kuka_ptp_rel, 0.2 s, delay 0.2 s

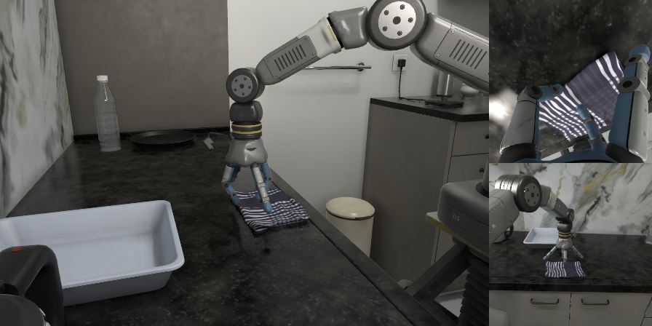R joints 28 55 65 0 61 144, 459 -231 853, 0 1 -100, -99 -14 0, 34, tips 0 -24 123, 95 0 110, 0 24 123, -96 0 109. Torso joints 184. Camera 636 452 1134, -23 -93 -28, -97 25 -1

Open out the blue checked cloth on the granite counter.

PTP_REL {A1 -0.07, A2 0.34, A3 0.26, A4 0.00, A5 -0.60, A6 0.07}
GRIP(34.6)
